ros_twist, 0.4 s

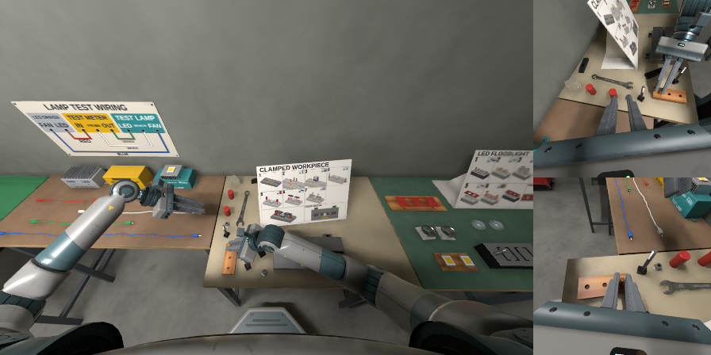R 417 151 43, 18 65 -74, 96 -27 0, 14. L 529 273 164, 21 -67 -71, -95 -31 1, 21. Base. Head 0 48. Camera 133 2 793, 67 0 -75, 0 -100 0

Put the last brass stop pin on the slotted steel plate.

right_twist: {linear: {x: 0.000, y: 0.000, z: 0.022}, angular: {x: 0.00, y: 0.00, z: 0.00}}
right_gripper: {position: 0.000}
left_twist: {linear: {x: 0.000, y: 0.000, z: 0.000}, angular: {x: 0.00, y: 0.00, z: 0.00}}
left_gripper: {position: 0.021}
cmd_vel: {linear: {x: 0.000, y: 0.000}, angular: {z: 0.000}}
head: {pan: 0.00, tilt: 0.00}
